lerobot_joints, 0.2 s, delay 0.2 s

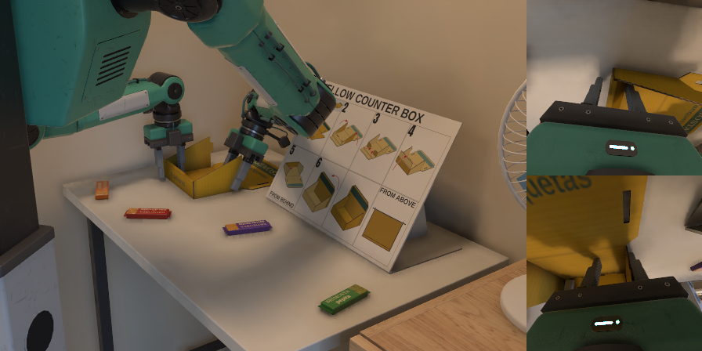R joints 48 17 -57 52 -104 89 -113, 614 -121 18, -37 34 -87, -67 -74 -1, 50. L joints 34 -1 -35 66 19 -94 78, 630 36 24, 1 -2 -100, 72 -70 2, 44. Torso joints 761. Base. Camera -785 -590 594, 90 25 -36, 27 -96 1
{"right_j1.pos": 47.9, "right_j2.pos": 16.6, "right_j3.pos": -57.4, "right_j4.pos": 52.3, "right_j5.pos": -103.8, "right_j6.pos": 88.9, "right_j7.pos": -113.0, "right_grip.pos": 46, "left_j1.pos": 34.4, "left_j2.pos": -0.7, "left_j3.pos": -35.5, "left_j4.pos": 65.9, "left_j5.pos": 19.2, "left_j6.pos": -93.8, "left_j7.pos": 78.2, "left_grip.pos": 40, "t1.pos": 760.7, "forward.pos": 0.0, "left.pos": 0.0, "turn_left.pos": 0.0}

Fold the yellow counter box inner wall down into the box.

{"right_j1.pos": 47.8, "right_j2.pos": 15.8, "right_j3.pos": -58.1, "right_j4.pos": 50.8, "right_j5.pos": -104.4, "right_j6.pos": 89.0, "right_j7.pos": -113.1, "right_grip.pos": 45, "left_j1.pos": 34.4, "left_j2.pos": -0.7, "left_j3.pos": -35.7, "left_j4.pos": 65.5, "left_j5.pos": 18.9, "left_j6.pos": -94.1, "left_j7.pos": 78.2, "left_grip.pos": 0, "t1.pos": 760.0, "forward.pos": 0.0, "left.pos": 0.0, "turn_left.pos": 0.0}
